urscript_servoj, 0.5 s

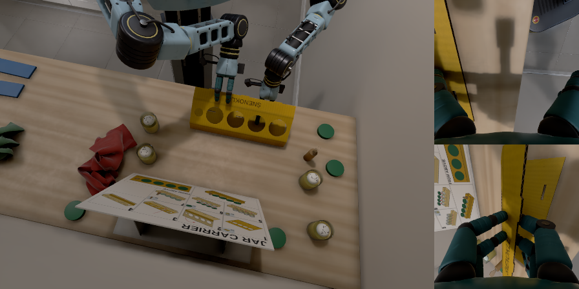R joints 84 -5 -113 109 -129 105 144, 359 19 969, 60 -28 -75, -68 31 -66, 0, tips 19 -5 125, 19 8 129, -19 7 128, -19 -6 125. L joints 20 53 -55 120 43 -81 31, 350 194 848, 8 -4 -100, -90 42 -9, 112, tips 19 95 113, 19 -93 114, -19 -94 113, -19 90 116. Torso joints 792. Base. Camera 780 -145 1648, -36 14 -92, 27 96 4
servoj([1.4600, -0.0929, -1.9769, 1.9086, -2.2444, 1.8320, 2.5136]) # right
rq_move(255) # right
set_thumb([0.019, -0.005, 0.125]) # right
set_index([0.019, 0.008, 0.129]) # right
set_middle([-0.019, 0.007, 0.128]) # right
set_ring([-0.019, -0.006, 0.125]) # right
servoj([0.3418, 0.9250, -0.9594, 2.0920, 0.7454, -1.4076, 0.5438]) # left
rq_move(0) # left
set_thumb([0.019, 0.095, 0.113]) # left
set_index([0.019, -0.093, 0.114]) # left
set_middle([-0.019, -0.094, 0.113]) # left
set_ring([-0.019, 0.090, 0.116]) # left
set_torso([0.792])
set_base([0.000, 0.000, 0.0000])

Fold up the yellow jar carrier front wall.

servoj([1.4625, -0.1457, -1.9807, 1.9041, -2.2061, 1.8385, 2.5524]) # right
set_thumb([0.019, -0.001, 0.123]) # right
set_index([0.019, -0.012, 0.117]) # right
set_middle([-0.019, -0.018, 0.109]) # right
set_ring([-0.019, 0.012, 0.116]) # right
servoj([0.3769, 0.8680, -0.9790, 2.0111, 0.7817, -1.4810, 0.5162]) # left
set_index([0.019, -0.089, 0.117]) # left
set_middle([-0.019, -0.087, 0.118]) # left
set_ring([-0.019, 0.094, 0.112]) # left
set_torso([0.791])
set_base([0.000, 0.000, 0.0001])
